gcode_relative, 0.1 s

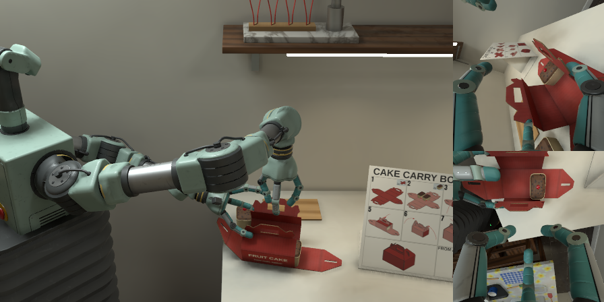R 508 -447 249, 1 0 -100, 4 -100 0, 49, tips 0 -33 147, 28 16 146, -28 16 146. L 550 -330 143, 52 -82 -26, -80 -35 -48, 132, tips 0 74 147, 64 -37 147, -64 -37 147. Base. Camera -477 -1259 1102, 61 63 -48, 71 -70 0

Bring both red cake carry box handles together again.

T1 G91 G1 X0.0 Y0.0 Z0.0 A0.0 B0.0 C0.0 S49.1
T2 G91 G1 X0.0 Y0.6 Z-0.8 A0.2 B-0.1 C0.0 S114.5
T2 M100 (thumb) 0.0 -2.1 0.1
T2 M100 (index) -3.8 1.9 0.1
T2 M100 (middle) 3.7 2.2 0.1
